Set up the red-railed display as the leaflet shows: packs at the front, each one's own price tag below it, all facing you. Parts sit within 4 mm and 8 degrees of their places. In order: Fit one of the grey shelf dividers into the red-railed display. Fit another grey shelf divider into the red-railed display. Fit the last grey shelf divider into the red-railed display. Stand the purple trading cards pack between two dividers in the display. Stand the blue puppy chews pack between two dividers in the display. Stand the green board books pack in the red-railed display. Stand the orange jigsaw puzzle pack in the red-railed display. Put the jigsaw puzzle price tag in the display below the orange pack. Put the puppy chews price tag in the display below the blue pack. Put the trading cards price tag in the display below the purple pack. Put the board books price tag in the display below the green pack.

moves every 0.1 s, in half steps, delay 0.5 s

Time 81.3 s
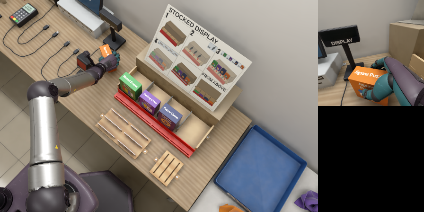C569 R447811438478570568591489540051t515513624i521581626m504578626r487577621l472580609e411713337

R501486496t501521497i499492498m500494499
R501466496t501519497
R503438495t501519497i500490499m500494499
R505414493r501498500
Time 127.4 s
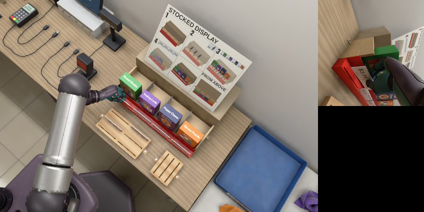C569 R469810374567571477556472578000t515539624i523553625m506554625r490542556l478542551e441697337

hold
R499496496
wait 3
R502506500502500500500
R502514500
R502516500502502500500
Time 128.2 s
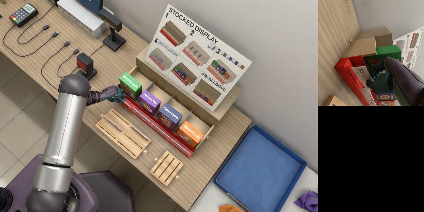C569 R469811374567571478556472578000t515539624i523553625m506554625r490542556l478542551e441698337

R502514500
R502510498
hold
R502504498
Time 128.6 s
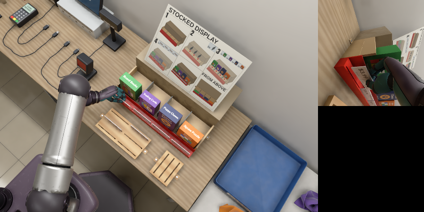C569 R469812374567571478556471578000t515539624i523553625m506554625r490542556l478542551e441699337

R504502497
R503502495
R503502493
R499502496
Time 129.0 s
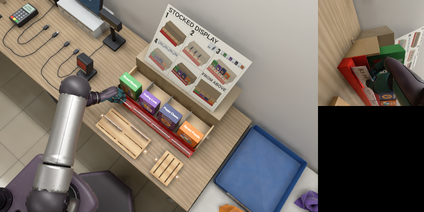C569 R469814375567571478557471577000t515539624i523553625m506554625r490542556l478542551e441701337

R498504500502498502500
R496506503508498501500
R498508502514498498500
R502512500519498495500
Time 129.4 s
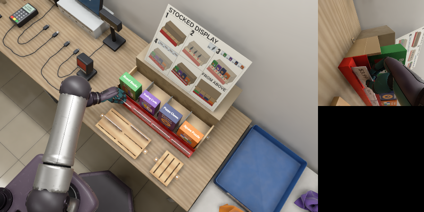C569 R470815374567571478557471577000t515539624i523553625m506554625r490542556l478542551e441702338

R506514499523498494500
R508510497525496494500
R508506497523496494500
R504502497516498498500
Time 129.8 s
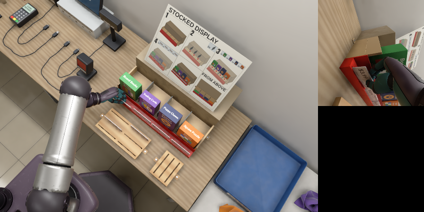C569 R469816375567572480556469577000t515539624i523553625m506554625r490542556l478542551e441703338

Ri500498499m499494497r500501500
R502500498504500499500
hold
hold
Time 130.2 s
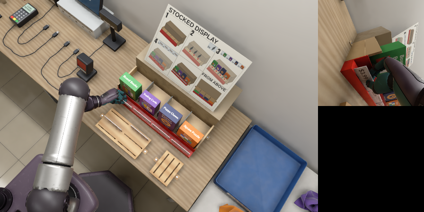C569 R470818376569571491554457573000t515539624i523552625m506555625r490542556l478542551e439707338

hold
Rt501503499i500499500m500497499
Rt501500500i499500500m500499500
Rt500499500i500501500m500501500
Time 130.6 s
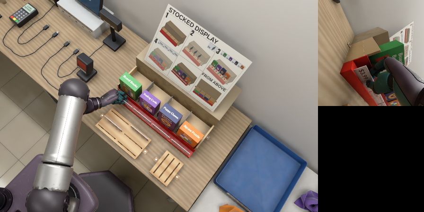C569 R471819376570571495553453571000t514539624i523552625m506555626r490543556l478542551e438708338

hold
Rt500499500i500502500m500501500
Rt500498500i500503500m500502500
Rt500498500
hold
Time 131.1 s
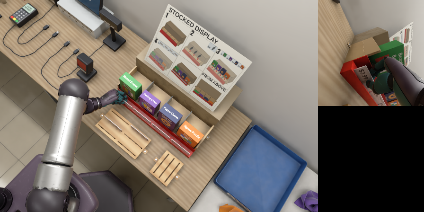C569 R471819376570571495553453571001t514538624i523552625m506556626r490543556l478542551e438709338

Rt501500500i500503500m500501499r500500503l500500502
Rt501500500r500500504l501498505
R500490498r500499504l500498503
R500476498l500499502
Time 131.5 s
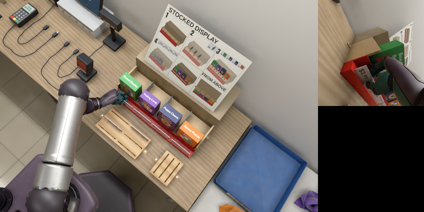C569 R471819376570571495553453571005t513536624i523555625m506558626r490543556l478542551e438709338

R499462496r500500502l500500502
R499450494t501499500r500500502
R494448487
R486452478r500500502l500500502
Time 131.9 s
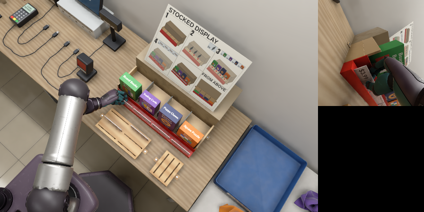C569 R471819376570571495553453571008t514535624i523558625m506559625r490543559l478541554e438709338

R485458470t500487500i500513500m500512500r500500502
R490456465t500485500i500516500m500515500
R500454451502502500500r500499501l501500501
R512452431502502498500t500494500r500499501
